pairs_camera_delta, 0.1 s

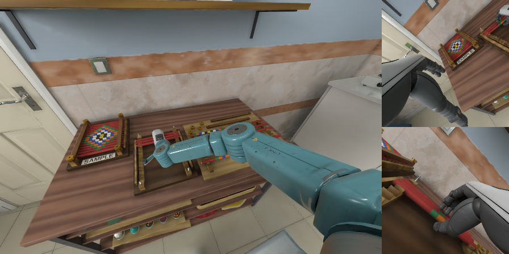R -174 71 711, -17 29 94, -26 -94 24, 27, tips 14 26 125, 24 68 125, 6 67 125. L -423 156 224, 0 76 65, 37 61 -70, 96, tips 15 12 123, 21 -106 124, 4 -106 125. Base. Head -22 41. Camera 1369, 0 -76 -65

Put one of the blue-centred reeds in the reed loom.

R: position x=+1 y=-14 z=-12 grip=+1 thumb thumb_x=+0 thumb_y=+0 thumb_z=+0 index index_x=+0 index_y=-1 index_z=+0 middle middle_x=+0 middle_y=+0 middle_z=+0 | base forward=+0 left=+0 turn_left=+0.0 | head pan=+0.1 tilt=+0.0
